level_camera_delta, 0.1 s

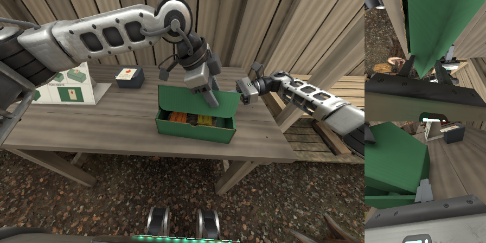R 163 314 414, -94 34 0, 0 0 100, 0. L 95 216 296, 53 84 9, 20 -22 96, 51. Base. Head 3 48. Camera 1210, 0 75 66, 100 0 0

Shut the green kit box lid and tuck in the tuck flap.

R500501499500500500501 L500513495512499498499 B500500500
